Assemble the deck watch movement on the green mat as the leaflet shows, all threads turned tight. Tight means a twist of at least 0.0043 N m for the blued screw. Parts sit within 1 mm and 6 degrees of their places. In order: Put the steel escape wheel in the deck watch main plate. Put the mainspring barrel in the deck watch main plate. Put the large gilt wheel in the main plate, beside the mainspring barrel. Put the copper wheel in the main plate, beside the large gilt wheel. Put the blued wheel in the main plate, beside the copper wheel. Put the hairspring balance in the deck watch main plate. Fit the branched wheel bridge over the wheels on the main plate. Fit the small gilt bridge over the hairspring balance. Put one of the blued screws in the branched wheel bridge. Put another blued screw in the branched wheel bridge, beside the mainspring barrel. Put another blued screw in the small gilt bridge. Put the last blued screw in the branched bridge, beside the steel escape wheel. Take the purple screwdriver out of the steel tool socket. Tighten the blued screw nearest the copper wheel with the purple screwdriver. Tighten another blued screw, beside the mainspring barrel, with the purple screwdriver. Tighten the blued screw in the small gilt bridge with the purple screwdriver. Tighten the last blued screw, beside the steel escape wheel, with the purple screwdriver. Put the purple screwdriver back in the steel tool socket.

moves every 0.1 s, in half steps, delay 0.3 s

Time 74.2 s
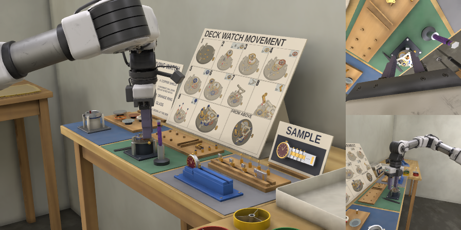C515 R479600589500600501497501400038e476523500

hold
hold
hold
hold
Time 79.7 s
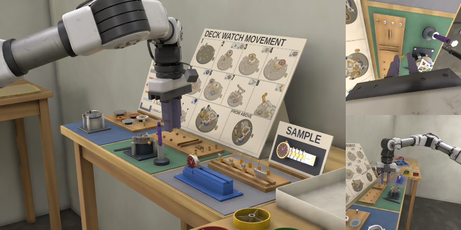C515 R489597592500600501437501423021e476519503

R464510505500500500500
R483506502
R494502500
R500500500
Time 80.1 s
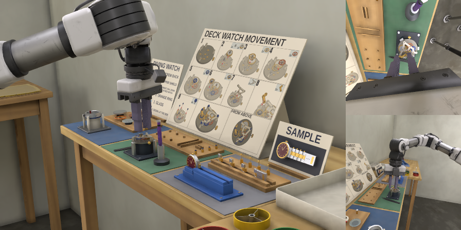C515 R475598593500600501437501423021e477522504

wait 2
R500500500502500499500
R502500499503500497500
hold
R502502499
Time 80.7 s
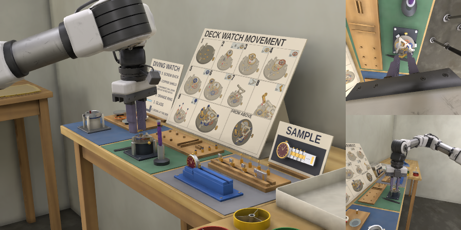C515 R473598593500600501437501423021e477522504

R500504500
R500506500
R500506500
R500506500
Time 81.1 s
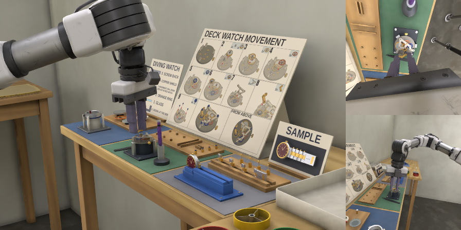C515 R473598593501600502437502423021e477522503

R500504500
R500504500
R500504500
hold
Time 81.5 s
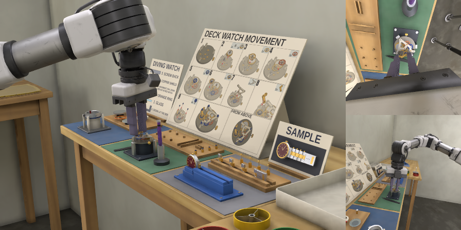C515 R473600593501600502437502423021e477523503

hold
R500500500500500500510
R500500500500500500505
hold
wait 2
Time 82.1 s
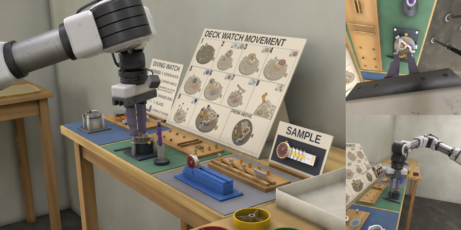C515 R473600593501600502437502423021e477523503

hold
hold
hold
R500494500
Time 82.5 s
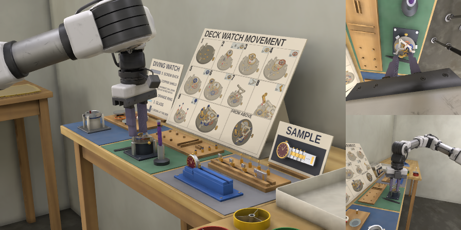C515 R473600593501600502437502423026e477523503

R502486499500496500482
R516484491500480500500
R532486482499460498500
R551492474497444500500
R563496469498436501500
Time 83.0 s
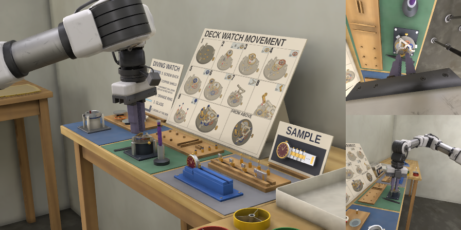C515 R474598592501600502442503419006e476522502

R569502464498432501500
R571508462499430498500
R571512462499428498500
R568518465500430500500
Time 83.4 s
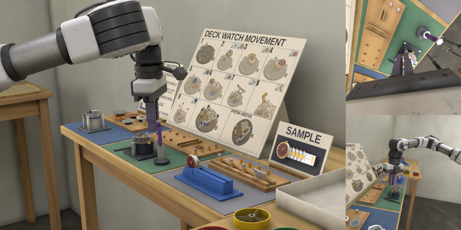C515 R487597586500600502483502402006e476526496

R562526467498434501500
R551532474497442500500
R534532484499460498500
R516528491502478499500
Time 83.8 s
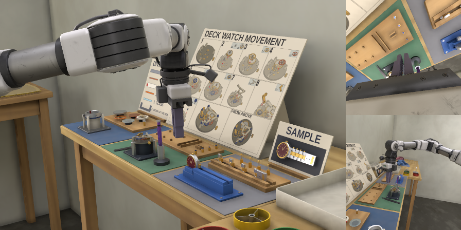C515 R501601579500600501533501405006e477532491

R507516496
R502506499500498500500
hold
hold
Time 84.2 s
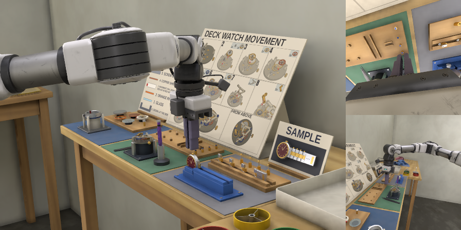C515 R506606576500600501551501414006e477536490

hold
R501500504
R501502507500502500500
hold
R498502501
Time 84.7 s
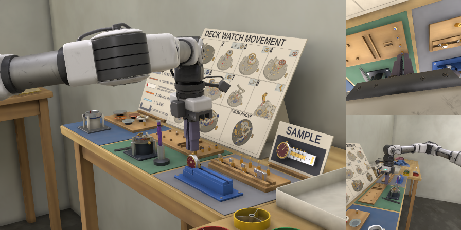C515 R506606576500600501551501414006e477536491

R500504500
R500506500
hold
R500504500
